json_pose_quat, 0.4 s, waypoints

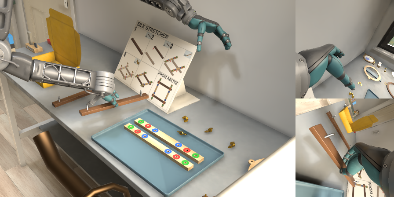R 93 26 869, 2 53 -85, -98 16 8, 21, tips 15 27 125, 21 65 126, 5 63 125, -12 58 122. L 338 320 1104, 65 -32 -69, -49 -87 -5, 96, tips 15 12 123, 21 -106 124, 4 -106 125, -13 -107 122. Base. Camera 1094 -665 1599, -65 57 -51, 66 75 0
{"right": {"position": [0.093, 0.026, 0.869], "rotation": [0.186, -0.615, 0.738, 0.206], "gripper": 0.021, "thumb": [0.015, 0.027, 0.125], "index": [0.021, 0.065, 0.126], "middle": [0.005, 0.063, 0.125], "ring": [-0.012, 0.058, 0.122]}, "left": {"position": [0.338, 0.320, 1.104], "rotation": [0.078, 0.888, -0.240, 0.384], "gripper": 0.096, "thumb": [0.015, 0.012, 0.123], "index": [0.021, -0.106, 0.124], "middle": [0.004, -0.106, 0.125], "ring": [-0.013, -0.107, 0.122]}, "base": [0.000, 0.000, 0.000]}

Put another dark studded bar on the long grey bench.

{"right": {"position": [0.065, 0.017, 0.834], "rotation": [0.167, -0.668, 0.691, 0.220], "gripper": 0.007, "thumb": [0.018, 0.045, 0.120], "index": [0.020, 0.052, 0.122], "middle": [0.004, 0.059, 0.124]}}
